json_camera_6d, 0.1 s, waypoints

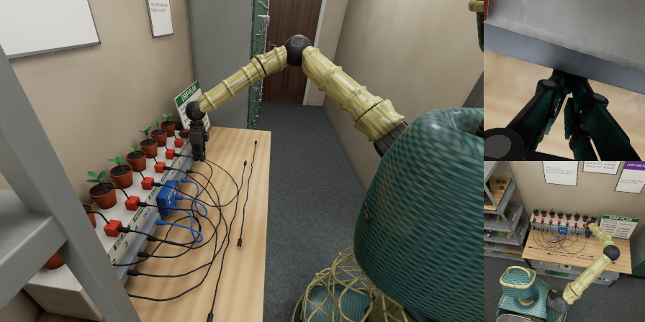R -204 -21 1071, -3 83 55, 13 -55 83, 12. Base. Camera 652, 3 -83 -55
{"arm": {"position": [-0.204, -0.021, 1.071], "rotation": [-0.991, -0.099, 0.092, 0.132, -0.546, 0.827], "gripper": 0.012}, "base": [0.000, 0.000, 0.000]}

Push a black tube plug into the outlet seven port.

{"arm": {"position": [-0.202, -0.021, 1.070], "rotation": [-0.989, -0.106, 0.104, 0.145, -0.548, 0.824], "gripper": 0.000}, "base": [0.000, 0.000, 0.000]}
